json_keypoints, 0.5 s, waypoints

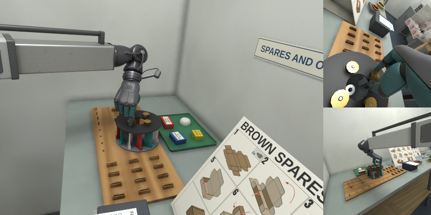R 709 -1 958, 0 0 -100, -58 -81 0, 4, tips 15 30 122, 16 66 122, 7 33 70, -8 29 64, -17 31 56. Base. Camera 439 -605 1335, 49 76 -43, 86 -50 9
{"arm": {"points": [709.6, -1.1, 1078.1, 716.5, 8.9, 958.1, 702.3, -11.0, 958.1], "thumb": [14.5, 29.7, 121.9], "index": [16.3, 65.7, 122.4], "middle": [7.0, 32.6, 69.8], "ring": [-7.7, 28.7, 64.3], "little": [-17.0, 31.1, 56.5]}, "base": [0.0, 0.0, 0.000]}

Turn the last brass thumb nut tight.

{"arm": {"points": [709.9, -0.5, 1078.7, 718.7, 12.1, 958.7, 700.6, -13.0, 958.7], "thumb": [14.3, 25.1, 122.1], "index": [16.2, 70.0, 122.5], "middle": [7.0, 32.7, 71.2], "ring": [-7.5, 29.1, 65.7], "little": [-16.6, 31.1, 57.1]}, "base": [0.4, 0.0, 0.000]}
